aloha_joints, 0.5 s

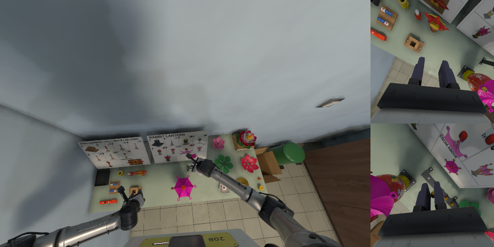R joints 1 25 -53 97 19 -57 -9, 294 -70 182, 19 32 -93, 87 -50 0, 12. L joints -6 57 -75 122 -18 -73 -69, 147 280 239, 38 16 -91, 39 -92 0, 34. Torso joints 732. Base. Camera 219 -4 1057, 40 -2 -91, -6 -100 0
[-0.105, 0.990, -1.313, 2.134, -0.315, -1.266, -1.201, 0.36, 0.014, 0.429, -0.924, 1.699, 0.331, -0.989, -0.161, 0.13, 0.732, 0.000, 0.000, 0.000]

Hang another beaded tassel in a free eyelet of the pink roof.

[-0.105, 0.990, -1.313, 2.134, -0.315, -1.267, -1.201, 0.36, -0.002, 0.397, -0.930, 2.019, 0.242, -1.310, -0.029, 0.09, 0.732, 0.000, 0.000, 0.000]
